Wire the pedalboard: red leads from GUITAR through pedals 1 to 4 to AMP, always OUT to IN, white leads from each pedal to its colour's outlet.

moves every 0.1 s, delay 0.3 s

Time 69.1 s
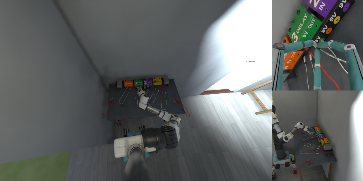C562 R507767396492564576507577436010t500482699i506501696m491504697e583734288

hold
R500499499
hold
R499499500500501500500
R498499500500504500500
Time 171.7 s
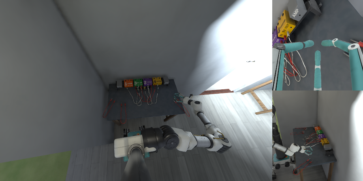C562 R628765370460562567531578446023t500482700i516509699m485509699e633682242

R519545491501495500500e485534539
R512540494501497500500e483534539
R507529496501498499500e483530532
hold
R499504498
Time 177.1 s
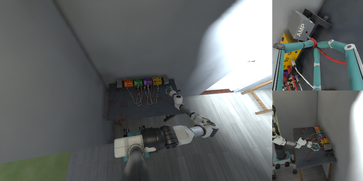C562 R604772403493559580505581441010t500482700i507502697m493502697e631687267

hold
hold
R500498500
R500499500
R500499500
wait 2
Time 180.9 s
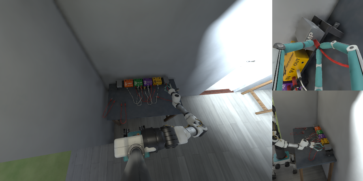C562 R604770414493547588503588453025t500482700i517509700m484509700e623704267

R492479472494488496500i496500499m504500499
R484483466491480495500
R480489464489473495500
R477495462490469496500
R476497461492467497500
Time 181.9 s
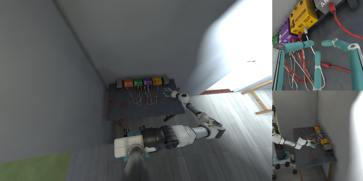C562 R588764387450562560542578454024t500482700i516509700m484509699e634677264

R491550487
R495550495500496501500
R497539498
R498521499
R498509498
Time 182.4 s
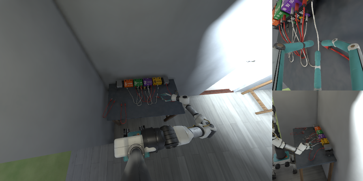C562 R581783377431558543549581469024t500482700i516509700m484509699e628695266

hold
hold
hold
R495507501
R490516503499501500500
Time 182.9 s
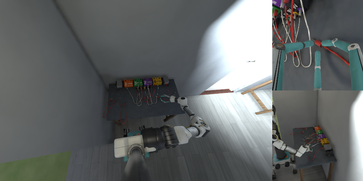C562 R581787377431558543550581469024t500482700i516509700m484509699e625699267

R489520504
R492516503
R496510500
hold
R499502498500500499500
Ri500504501m499504501
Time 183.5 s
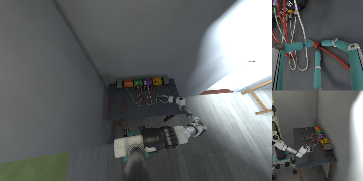C562 R578793379431559543549581468022t500482700i515507699m485508699e622705269

Ri501505501
Ri488496499m512496499
Ri477491491m523491492
Ri481492492m518492493
R499498499i484498494m513498495
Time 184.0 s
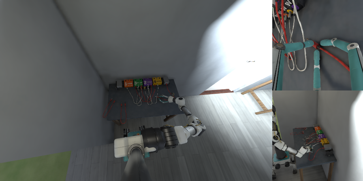C562 R578794379432559543550581468018t500482700i513505699m487505699e622705269

Ri485501495m513501496
hold
hold
hold
hold
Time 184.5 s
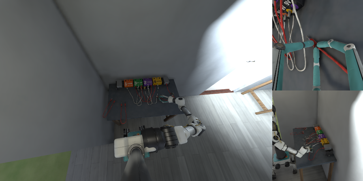C562 R578794378432559543550581468009t500482700i507501697m492501697e621705269

hold
R507498495
R514497491
R519495489
R518491488
R513478491
R507461495
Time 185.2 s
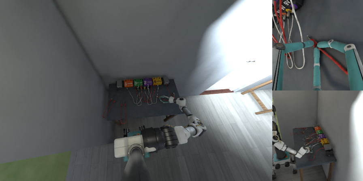C562 R582794376432559543550581468009t500482700i507502697m492502697e623704267

R502445498
R499438499500501500500
R497443505498509498500
R494454510496517496500
R491469515495525495500
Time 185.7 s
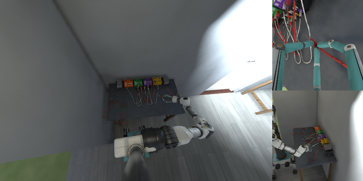C562 R586777375433559544550580468009t500482700i507502697m492502697e630689263

R489482518495529496500
R490491517497529497500
R493495516500526498500
R494498514501524498500
R494498516504525499500e497512507
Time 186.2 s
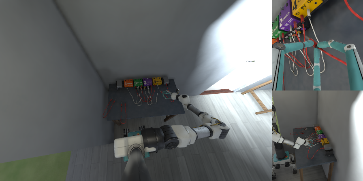C562 R584765383455566560539575446009t500482700i507502697m492502697e636668265

R493498519505529500500e495531500
R492506521507530502500e488561493
R491512523508528502500e479579493
R493518524507521502500
R495520522
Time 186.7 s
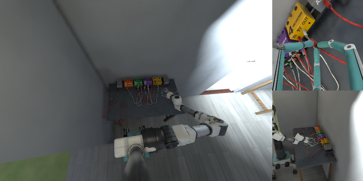C562 R584765393486562577512579439009t500482700i507502697m492502697e634675267

R497515516
R498508507
hold
hold
R499500501500502500500
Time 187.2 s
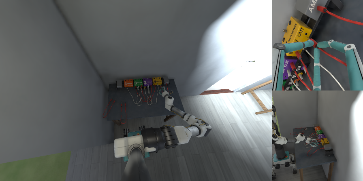C562 R583771401497558581502581442009t500482700i507502697m492502697e626698267

R498501503500504500500
R498500505500504500500
R498499506
R499497507
R499497507499500499500
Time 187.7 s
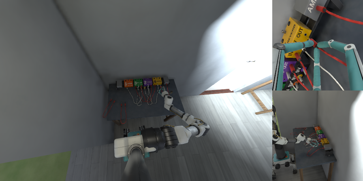C562 R583772402500558581500581442009t500482700i507502697m492502697e625700268

R499496507497500499500
R498496506496500499500
R498496504497500500500
R499497501498500500500
hold
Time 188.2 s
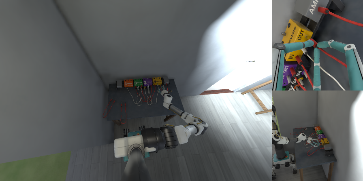C562 R583772405500560580501580440009t500482700i507502697m492502697e624700272

hold
hold
R498499501505500500500
R498500502509500501500
R498501503512500501500
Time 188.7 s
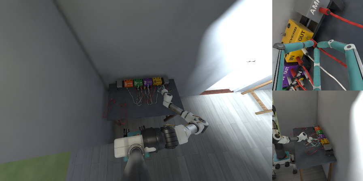C562 R583772406500562579501579438009t500482700i507502697m492502697e625699273

R498500505513500501500
R498499507510500501500
R498498509506500500500
R499496512503500500500
R499495514
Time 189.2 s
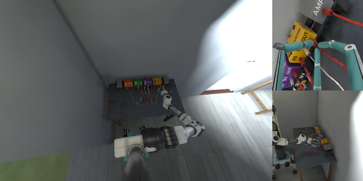C562 R582771409499549587499587451010t500482700i507504697m492504697e619709267

R499494514
R499493514
hold
R499495506
hold
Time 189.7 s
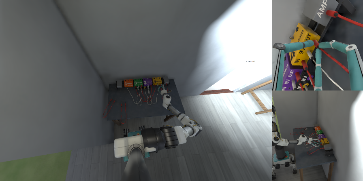C562 R582771412499548588499588452012t500482700i508506697m493507697e618711269

Rm513493495
hold
Ri508502503m491501503
R500497502i509503503m489501503
R500497499i510503503m488501504
R500494492i504501501m493501502
R497487487i499500500m496501501
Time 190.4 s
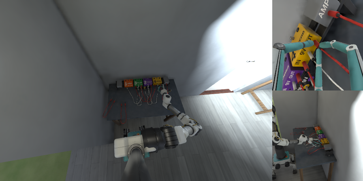C562 R582770413499547588499588453020t500482700i514508699m487508699e618711270

R486482486500498500500i498499499m499501500
R471482487499496499500i498499499m503500499
R455486490498494499500m504499499
R444492493497493499500
R437496495497492499500e488512516
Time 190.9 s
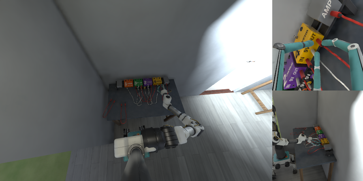C562 R576765408497548588501588452025t500482700i516509700m482509700e621707268

R435498495497491499500
R435498495498491500500
R436498495498491500500
R436498495498491500500
R436498495498491499500
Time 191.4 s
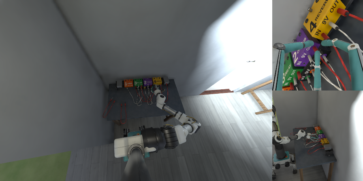C562 R548764406487551585508586449023t500482700i515509700m484509700e616711276

R436498495499491499500
R436499495499491500500
R436499495499491500500e472517517
R436499496499491500500
R436498496500490500500
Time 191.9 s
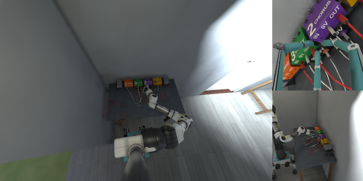C562 R522764404477553581515585449023t500482700i515509700m484508700e605719285

R436498495500490500500
R436499495500491500500
R437500495500491500500
R441508496501492501500e465514512
R449520496501493501500e466515505
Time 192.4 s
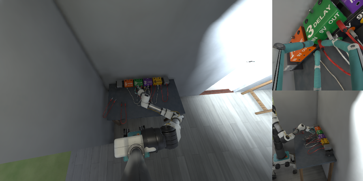C562 R493764402466554577523584451023t500482700i515509700m484508700e591726294

R465538496500495501500e472517494
R483549497500497500500e479517487
R495550498e485515485
R499539499
R500523499
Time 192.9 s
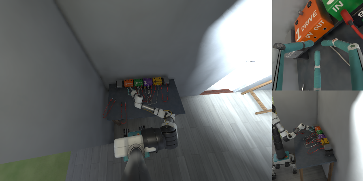C562 R473778401458553573527585454023t500482700i515509700m484508700e577733295

hold
hold
hold
R497508503
R494517507
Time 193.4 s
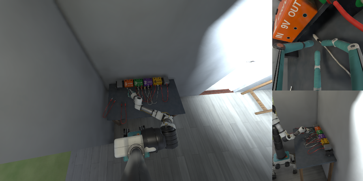C562 R473787401458553574527585454023t500482700i515509700m484508700e573736292

R494521507
R495517505
R498510501
Rm501502500
Ri500503501
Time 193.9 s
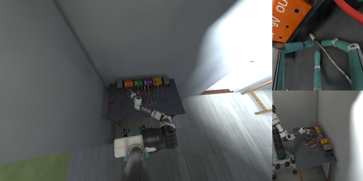C562 R471793404458553574527585454021t500482700i515506699m485506699e569738292

Ri499505501m500505501
hold
Ri487496499m516495497
Ri480494496m519494496
Ri486496497m513495497
Ri488497496m510497497
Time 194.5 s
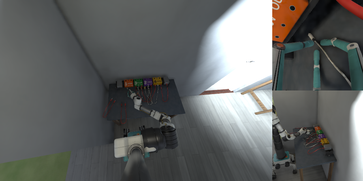C562 R471794404458553573527585454009t500482700i508502699m494503698e568738292

Ri487497496m513497496
Rm513496496
hold
Rm513497495
hold
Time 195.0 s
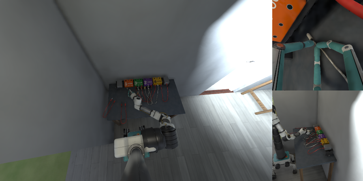C562 R471794404458553573527585454005t500482700i505499699m497500698e568738292

hold
R504498491499500499500
R508497482497500499500
R512497476496500498500
R511497476496500497500
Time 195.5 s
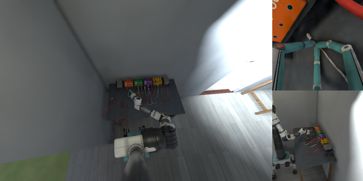C562 R472794403458554573527584454005t500482700i505499699m497500698e569738292

R507498484497500498500
hold
hold
hold
hold
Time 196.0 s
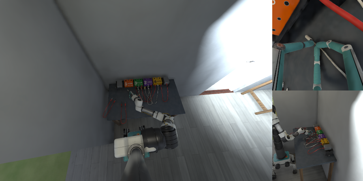C562 R476794395460558571529581449005t500482700i505499699m497500698e576736290

R499497499t500503500i509509501m489508501
Rt500501500i513512501m485511502
R498496501499499499500i513511501m485510502
R496497504499498499500i506504501m494504501
R493498510498496498500i503503501
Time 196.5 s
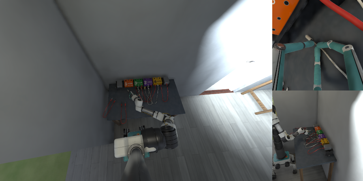C562 R476793395460558570529581449015t500484700i511506699m489506699e576736290

R490499514497495498500
R488498516497494498500
R488499516497494498500i501501501
R490501514497494498500i500501501m500501500
R492504510498495498500
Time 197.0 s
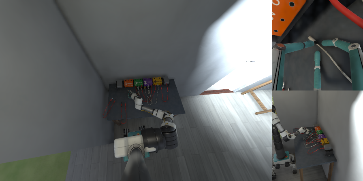C562 R472793399457561566534579449024t500483700i516509699m484509699e575732298

R495504506m500502501
Rm500503501
Ri501504501
Ri501505502
Rm499505502
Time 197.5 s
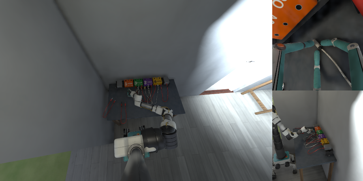C562 R469793404454564562538577449021t500483700i515506699m485507699e573728306

Ri488495499m512495499
Ri479492492m520491492
Ri483493493m516493493
Ri486500495m513499495
Ri488502497m511502497
hold
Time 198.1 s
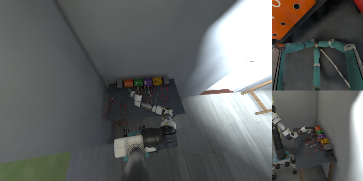C562 R469794403454564562539577449010t500483700i508501697m491500697e573728305

Ri488500496m512500496
hold
hold
hold
hold
hold
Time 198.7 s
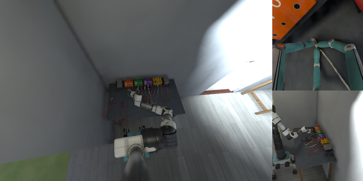C562 R469794403454564562539577449011t500483700i508502698m491502697e573729305

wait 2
R500492491
R501484482e512500493
R502471473499503500500e516500489
R502463469498507500500
R501463477498513499500
R501468489498518499500
R500474498498522499500
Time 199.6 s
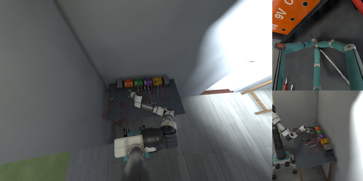C562 R470786396456565562537576447011t500483700i508503698m491503697e577729302

R499476501499523499500
R499477502501523499500
R499480503502522500500
R499487507502518500500
R499495510502513500500
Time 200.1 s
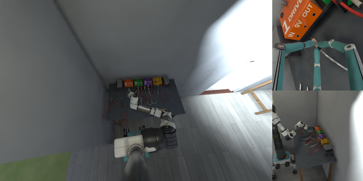C562 R472774394478567571519575436011t500483700i508503698m491503697e567734301

R499499508
hold
hold
hold
hold
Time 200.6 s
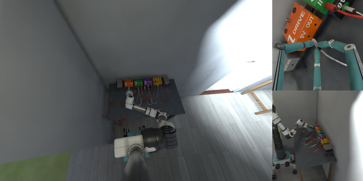C562 R473772398491565576507576435011t500483700i508503698m491503697e558736301

R499498502500496500500
R500497505500493500500
R500497508500494500500
R499498507500496500500
R498498507499498500500
R498497506
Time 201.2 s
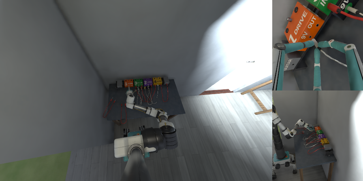C562 R473771400487565575511576436011t500483700i508503698m491503697e561734302

R499497505
hold
hold
hold
R500497504
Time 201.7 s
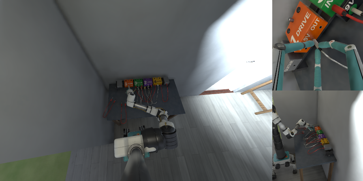C562 R473771402486566574512575435012t500483700i508505698m491506698e561733304

R500496507
R500495509
R500495510
R501495511
R501496511m514492495
R500498508i489495496m512495496
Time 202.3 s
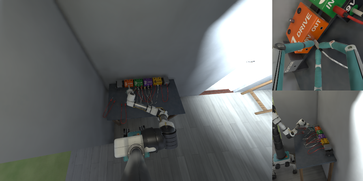C562 R473770404486566574512575435015t500483700i507507698m490509698e561732306

Rm512497496
Ri489494496m510500497
Rt500499500i490496496m510501497
hold
hold
